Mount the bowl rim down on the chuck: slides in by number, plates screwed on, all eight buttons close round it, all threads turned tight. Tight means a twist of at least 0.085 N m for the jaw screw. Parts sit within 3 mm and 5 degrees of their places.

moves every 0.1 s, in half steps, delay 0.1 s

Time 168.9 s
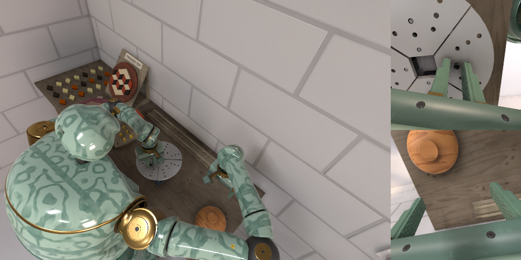C549 R546706352500600500428500569099e557653280 L473721384500600500416500446019e426686436

L500498500499384498500e497456512
L499498498499384498500
L497500500500384500500
L499498498500384500500e499454506
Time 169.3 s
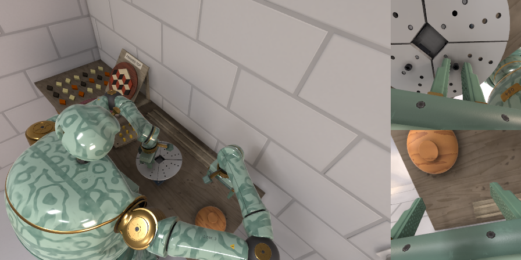C549 R546706352500600500428500569099e557653280 L473721384500600500487500401019e426676438

L500498500500384500500
L498500501500384500500
L498500501500384500500
L499498498500384500500
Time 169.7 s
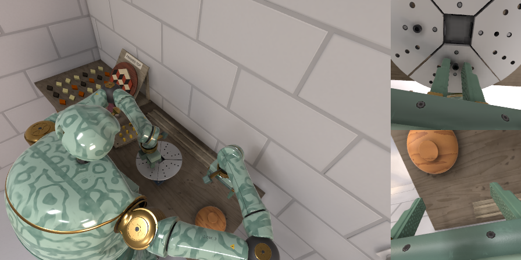C549 R546706352500600500428500569099e557653280 L473721384500600500568500426019e426666439

L499498498500384500500e502456493
L499498498500384500500
L499500498500386500500
L500500500500384500500
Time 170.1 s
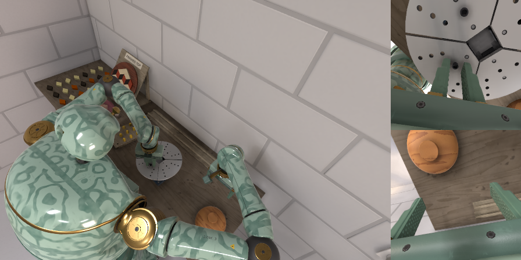C549 R546706352500600500428500569099e557653280 L473721384500600500600500504019e426656438

L500498500500384500500
L498498501500384500500
L497498500500384500500
L499498498500384500500
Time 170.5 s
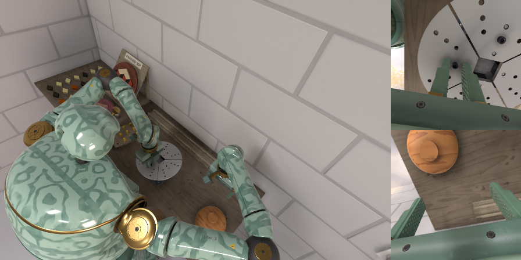C549 R546706352500600500428500569099e557653280 L473721384500600499561500579019e426645435

L499500498500384500500
L498500501500384500500e503460478
L498498501500384500500
L500498500500384500500
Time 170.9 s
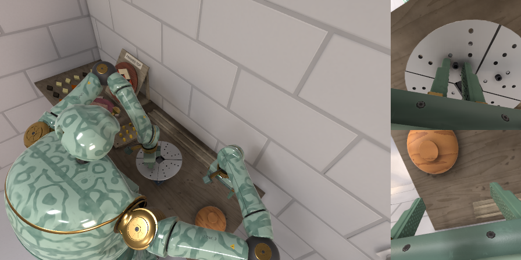C549 R546706352500600500428500569099e557653280 L473721384500600499478501598019e427635430

L499498498500388500500
L499498498500410500500
L497500500500438500490
L498500501500480500500
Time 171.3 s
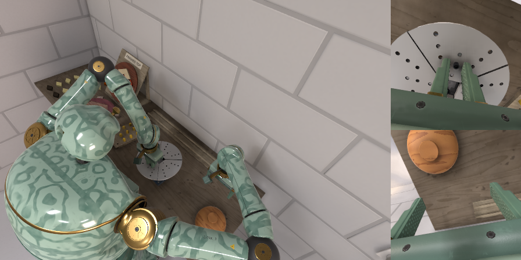C549 R546706352500600500428500569099e557653280 L473721384500600499418500558019e428625423

L500498500500520500489
L500498500500554500500
L500498500500576500500
L499498498500592500500
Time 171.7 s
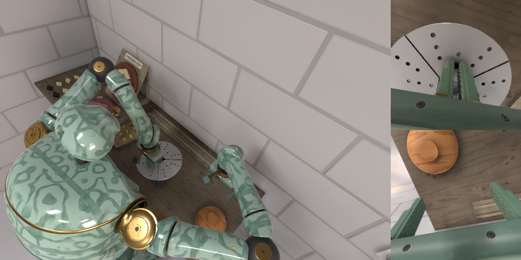C549 R546706352500600500428500569099e557653280 L473721384500600499432500573008e428626424

L499498498500602500500
L500498500500606500500
L500498500498608501500
L500498500500610500500
